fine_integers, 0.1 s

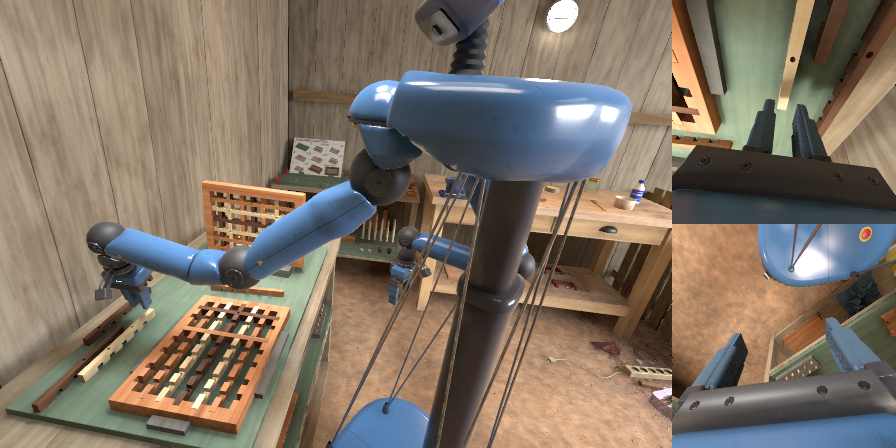R 185 -200 800, 0 0 -100, 0 100 0, 94. L 619 476 908, 13 -23 -97, 87 50 0, 24. Base. Camera -227 745 1472, 56 -73 -38, -78 -62 6
18489,-19984,80004,-51,31399,2,9400,61859,47554,90819,14582,25158,-1946,2377,0,0,0

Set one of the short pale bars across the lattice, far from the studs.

18500,-19974,80002,-50,31399,1,9400,61781,47638,89057,14569,25175,-1953,2377,1,4,0
